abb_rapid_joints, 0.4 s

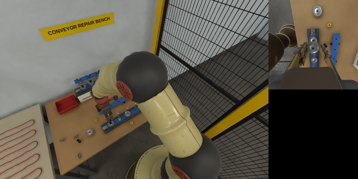R joints -27 7 34 102 0 36 -78, 464 226 158, -1 0 -100, 96 27 -1, 47. Torso joints 272. Base. Camera 48 172 937, 59 -19 -78, -30 -95 0
MoveAbsJ [-27.4,7.5,33.7,102.5,0.2,36.5,-78.2], vmax, fine, tool0;
g_MoveTo 47.0;
Set_torso [272.5];
Set_base [0.0,0.0,0.0];

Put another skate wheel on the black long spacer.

MoveAbsJ [-27.3,7.6,34.0,102.5,0.3,36.0,-78.3], vmax, fine, tool0;
g_MoveTo 36.8;
Set_base [0.2,0.0,0.0];
